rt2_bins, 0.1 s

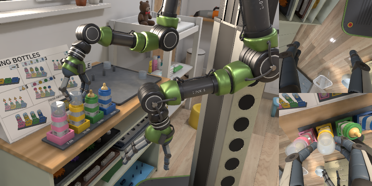R 489 -38 152, 0 0 -100, -77 -63 0, 39, tips 0 -28 144, 12 28 146, -12 28 146. L 258 219 23, 30 0 -95, -95 0 -30, 126, tips 0 75 145, 12 -74 147, -12 -74 147. Base. Camera 429 911 592, -18 -89 -41, -98 17 5

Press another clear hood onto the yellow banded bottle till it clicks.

0 128 128 126 128 128 128 207 128 128 128 128 128 128 128 128 128 128 128 128 128 128 128 0 128 128 128 128 128 128 128 128 128 128 128 128
